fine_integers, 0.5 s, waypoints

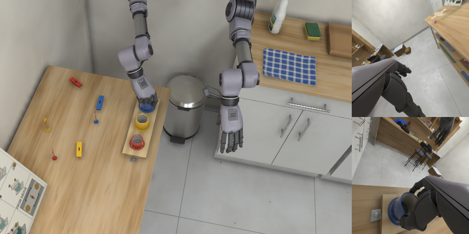R 333 -207 59, 0 0 -100, 83 56 0, 34, tips 15 12 124, 23 77 126, 5 45 63, -12 43 56, -28 40 51. L 621 29 202, 0 0 -100, -100 0 0, 96, tips 15 12 123, 26 -105 124, 5 -106 125, -16 -106 122, -40 -102 103. Base. Camera 1383 -379 1452, -56 16 -81, 15 98 10
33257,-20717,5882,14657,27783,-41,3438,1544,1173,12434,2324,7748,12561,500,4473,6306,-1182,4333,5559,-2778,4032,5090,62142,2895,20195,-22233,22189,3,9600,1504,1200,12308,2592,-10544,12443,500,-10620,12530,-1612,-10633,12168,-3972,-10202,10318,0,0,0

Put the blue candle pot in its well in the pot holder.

33263,-20682,5659,14662,27778,-35,3742,1561,897,12444,2337,7986,12572,500,4475,6297,-1174,4342,5562,-2759,4044,5093,62141,2895,20196,-22234,22192,3,9600,1500,1199,12308,2592,-10544,12443,500,-10620,12530,-1612,-10633,12168,-3972,-10202,10318,-18,-13,-3
